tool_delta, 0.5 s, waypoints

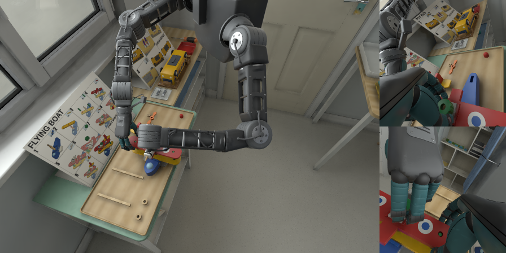R -261 760 482, 18 98 -6, -29 -1 -96, 47, tips 15 14 124, 23 76 125, 6 76 125, -10 43 56. L -173 732 457, 0 100 0, 46 0 -89, 29, tips 17 -25 124, 23 -69 125, 6 -70 125, -10 -40 62. Base. Camera 867, -2 81 59, 100 3 0

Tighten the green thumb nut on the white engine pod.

R501500500500500500485t501515498i500493499m500493499r500500500 L501500500500500384502t500500500i500499500m500499500r500500500 B500500500
